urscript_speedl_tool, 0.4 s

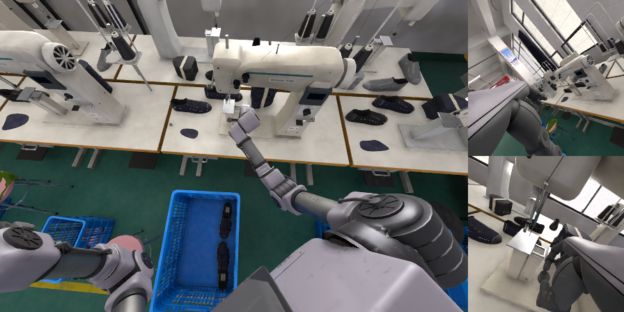R 37 719 489, -17 98 13, 19 -9 98, 8, tips 15 30 109, 22 60 110, 5 44 63, -12 42 56, -28 40 51. L -495 350 5, -41 89 21, 73 46 -51, 96, tips 15 12 123, 26 -105 124, 5 -106 125, -16 -106 122, -40 -102 103. Base. Head -35 69. Camera 925, 0 93 36, 100 0 0

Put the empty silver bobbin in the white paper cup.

speedl(in_tool([-0.144, -0.163, -0.059, -0.19, 0.07, -0.15]), a=5) # right
rq_move(255) # right
set_thumb([0.000, 0.000, 0.000]) # right
set_index([0.000, 0.000, 0.000]) # right
set_middle([0.000, 0.000, 0.000]) # right
set_ring([0.000, 0.000, 0.000]) # right
set_little([0.000, 0.000, 0.000]) # right
speedl(in_tool([0.000, 0.000, 0.000, 0.00, 0.00, 0.00]), a=5) # left
rq_move(0) # left
set_thumb([0.000, 0.000, 0.000]) # left
set_index([0.000, 0.000, 0.000]) # left
set_middle([0.000, 0.000, 0.000]) # left
set_ring([0.000, 0.000, 0.000]) # left
set_little([0.000, 0.000, 0.000]) # left
set_base([0.000, 0.000, 0.000])
set_head([0.00, 0.00])
